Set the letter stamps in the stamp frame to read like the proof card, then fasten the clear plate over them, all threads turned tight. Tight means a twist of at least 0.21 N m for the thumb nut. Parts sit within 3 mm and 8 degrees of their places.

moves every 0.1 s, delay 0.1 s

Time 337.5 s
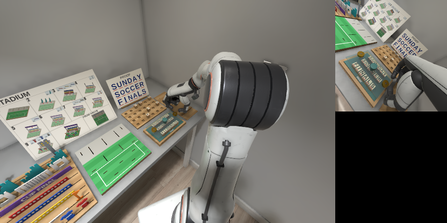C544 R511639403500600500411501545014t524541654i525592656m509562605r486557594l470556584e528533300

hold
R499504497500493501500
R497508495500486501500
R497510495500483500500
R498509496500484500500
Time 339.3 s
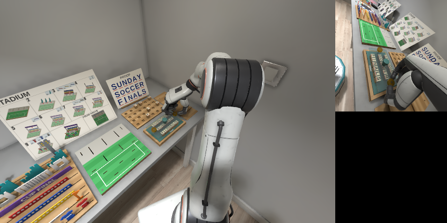C544 R510646401500600500400500498011t524544654i525589656m509562605r486557593l470556584e530538314

R500500499500508500500t502517492i502485492m500500495r500500496
R500499499500513500500m500500495r500500496l501501496
R500498499500516500500t503517493i502484493m500500496r500500496l501501496
R500498499501517500500t504517494m500500496r500501496
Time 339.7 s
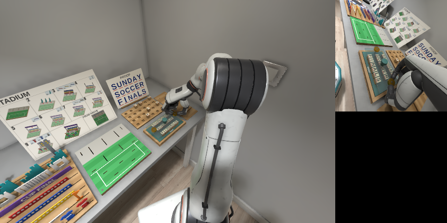C544 R510647401500600499401500512008t522545653i525588655m509562598r486557588l470556579e530537311

R501498499501516500500i503485494m500500496r500501496l500501497
R501499499501516500500m500500496r499501496l500501497
R500500498500517500500t506517493m500500496r499501496l500501497
R500499497500517500500m500501496l500501497
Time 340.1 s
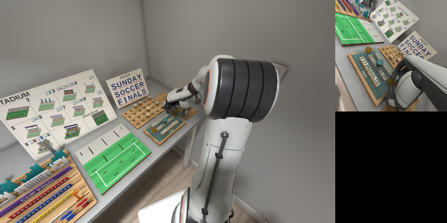C544 R511646401500600499408500538007t521546654i526587655m509562592r486558582l470558574e529534303

R500499497501516500500r500502498l500501498
R500499498501516499500m500502498r500502498
R500499499501516499500
R500500499501516500500
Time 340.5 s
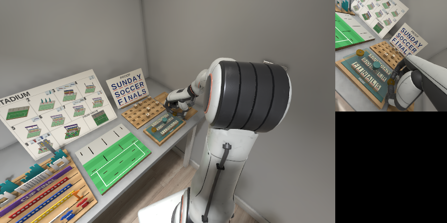C544 R511646401500600499419500559008t522546654i526587655m509564589r486560580l469559572e527532296

R500500499501516500500
R501500499501516499500
R500499499501510499500
hold
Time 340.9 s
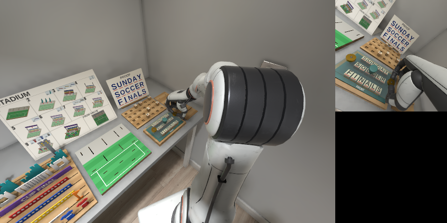C544 R511646401500600500432500574008t521546653i526587655m509564589r486560580l469559572e526531292

Rt508517493r499501499
R500499500500500500500
hold
hold
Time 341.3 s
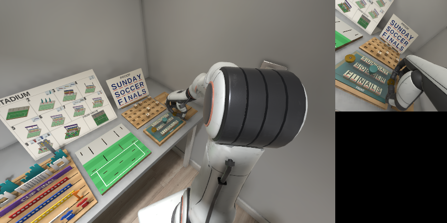C544 R511646401500600500432500574008t521546654i526587655m509564589r485561580l469559572e526531291

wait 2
R500500499500504500500
R500500499500507500500
R500499499500509500500
R500499499500509500500t509517493
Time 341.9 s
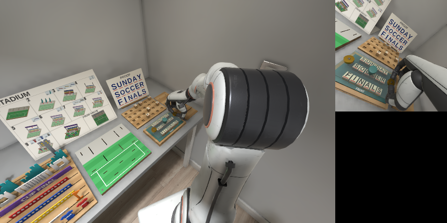C544 R511646401500600500437500578008t521546654i526587655m509564589r485561580l469559572e526531289

R500500500501509500500
R500500500501508500500
R500499499500505500500
hold
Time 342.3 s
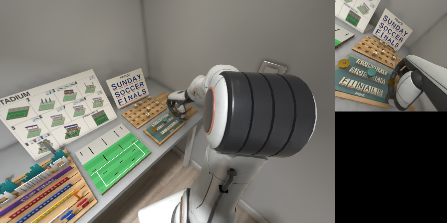C544 R511646401499600500446500584008t522546654i526587655m509564589r485561580l469559572e525530287

R500500500
hold
Rt507513495i501490496
Rt502505499i500496499
Rt500499500i500501500
Rt500499500
Rt501499500i500502500
Rt501498500i500502500
R500499499500501500500i500502500
